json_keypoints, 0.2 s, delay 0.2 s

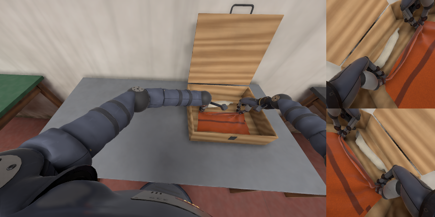R 679 -337 839, 0 0 -100, 80 60 0, 0, tips 15 36 125, 25 49 125, 6 49 125, -11 43 56, -22 42 51. L 632 -107 839, -1 0 -100, -97 24 1, 0, tips 15 -37 125, 24 -48 125, 3 -46 125, -10 -43 56, -22 -42 51. Base. Head 15 52. Camera 124 19 1437, 59 16 -79, 26 -97 0
{"right": {"points": [680.0, -337.6, 959.4, 671.4, -343.2, 839.4, 687.5, -331.2, 839.4], "thumb": [14.9, 35.8, 124.8], "index": [24.5, 49.2, 125.4], "middle": [6.1, 48.5, 124.9], "ring": [-10.6, 43.3, 55.7], "little": [-22.0, 41.9, 50.7]}, "left": {"points": [632.5, -106.9, 958.9, 622.1, -104.3, 838.9, 641.6, -109.0, 838.8], "thumb": [14.8, -37.0, 124.9], "index": [23.5, -47.6, 124.8], "middle": [2.6, -45.8, 125.0], "ring": [-10.4, -42.6, 55.9], "little": [-21.9, -41.7, 50.7]}, "base": [0.0, 0.0, 0.000], "head": [0.260, 0.907]}

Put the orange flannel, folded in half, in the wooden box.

{"right": {"points": [687.4, -335.2, 951.5, 679.4, -341.1, 831.5, 695.4, -329.2, 831.5], "thumb": [16.8, 55.5, 117.9], "index": [20.7, 39.5, 121.5], "middle": [5.4, 41.3, 121.3], "ring": [-10.8, 43.6, 55.5], "little": [-21.4, 41.6, 51.3]}, "left": {"points": [639.5, -105.1, 950.9, 629.6, -102.6, 830.9, 649.6, -107.4, 830.9], "thumb": [17.2, -56.8, 117.4], "index": [21.0, -39.1, 121.2], "middle": [4.7, -39.1, 121.2], "ring": [-10.6, -42.9, 55.8], "little": [-21.4, -41.3, 51.3]}, "base": [0.0, 0.0, -0.001], "head": [0.259, 0.905]}
